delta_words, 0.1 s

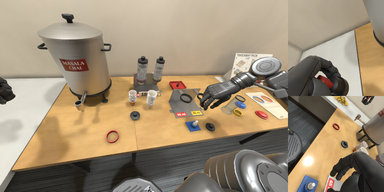R 344 330 296, 0 100 1, -100 0 -8, 24, tips 15 27 124, 24 66 126, 6 67 126, -10 40 66, -22 39 60. L -479 284 247, 0 100 0, 57 0 -82, 36, tips 14 -20 125, 23 -71 125, 6 -71 125, -10 -43 56, -22 -41 51. Head -32 36. Camera 498, 6 70 72, 100 -9 0

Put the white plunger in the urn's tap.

R left 8 down 33 near 13 tipnear 1 ccw 5 tipleft 1 close 1t500500500i500500500m500500500r500500500l500500500 L right 0 tipaway 0 close 15t502482497i499510498m501508498r500500500l501500500
